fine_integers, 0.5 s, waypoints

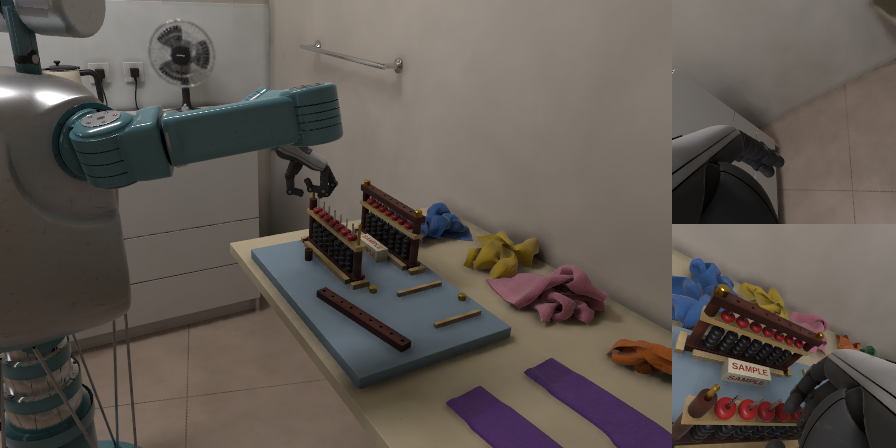R 509 -267 964, 2 -1 -100, 48 -88 2, 17, tips 17 24 106, 17 69 108, 6 43 74. L 317 345 825, -14 -1 -99, -99 0 14, 96, tips 15 12 123, 21 -106 124, 4 -106 125. Base. Camera -330 -959 1385, 74 54 -40, 61 -79 4
50880,-26729,96431,30297,7707,199,1691,1710,2432,10628,1748,6897,10821,600,4347,7419,31740,34459,82469,21478,-21456,-1448,9600,1513,1195,12310,2122,-10564,12425,411,-10617,12530,0,0,0

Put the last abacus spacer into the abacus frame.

49263,-27740,92489,31384,1000,49,1667,1717,2464,10678,1748,6867,10815,575,4342,7335,31758,34481,82488,21478,-21456,-1450,9600,1512,1195,12310,2122,-10564,12425,411,-10617,12530,0,-3,0
